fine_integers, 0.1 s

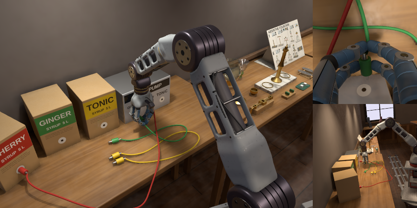R 443 -575 944, -1 4 -100, 96 28 0, 0, tips 18 -2 145, 18 9 146, -18 16 146, -18 -14 145. Base. Camera 659 304 1682, -24 -77 -58, -95 30 0
44338,-57495,94357,-18712,-24904,-392,0,1801,-210,14543,1842,940,14640,-1842,1575,14571,-1842,-1386,14503,0,0,0

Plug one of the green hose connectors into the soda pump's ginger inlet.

44042,-59090,93657,-19273,-24518,-273,0,1805,3036,12046,1842,-3664,10848,-1842,-3066,11209,-1842,3060,11227,1,-2,1
